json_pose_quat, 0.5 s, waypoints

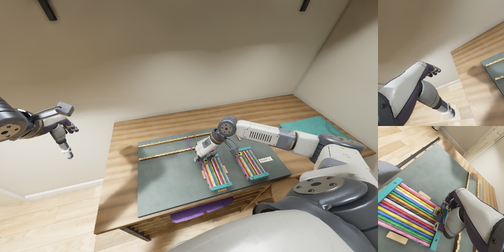R 404 -251 839, -2 -11 -99, 19 98 -11, 7, tips 18 31 107, 18 61 108, 6 44 64, -10 42 58, -22 41 53. L 546 201 1069, 0 0 -100, -100 0 0, 96, tips 15 12 123, 21 -106 124, 4 -106 125, -13 -107 122, -28 -104 102. Base. Camera 124 -34 1430, 64 -30 -71, -42 -91 0
{"right": {"position": [0.404, -0.251, 0.839], "rotation": [0.007, -0.095, -0.994, 0.054], "gripper": 0.007, "thumb": [0.018, 0.031, 0.107], "index": [0.018, 0.061, 0.108], "middle": [0.006, 0.044, 0.064], "ring": [-0.010, 0.042, 0.058], "little": [-0.022, 0.041, 0.053]}, "left": {"position": [0.546, 0.201, 1.069], "rotation": [0.001, 0.708, -0.707, 0.000], "gripper": 0.096, "thumb": [0.015, 0.012, 0.123], "index": [0.021, -0.106, 0.124], "middle": [0.004, -0.106, 0.125], "ring": [-0.013, -0.107, 0.122], "little": [-0.028, -0.104, 0.102]}, "base": [0.000, 0.000, 0.000]}

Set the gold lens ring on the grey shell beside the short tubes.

{"right": {"position": [0.404, -0.252, 0.833], "rotation": [0.006, -0.095, -0.994, 0.053], "gripper": 0.000, "thumb": [0.017, 0.037, 0.103], "index": [0.019, 0.053, 0.105], "ring": [-0.010, 0.041, 0.058], "little": [-0.021, 0.041, 0.053]}, "left": {"position": [0.545, 0.200, 1.069]}, "base": [0.000, 0.001, 0.000]}
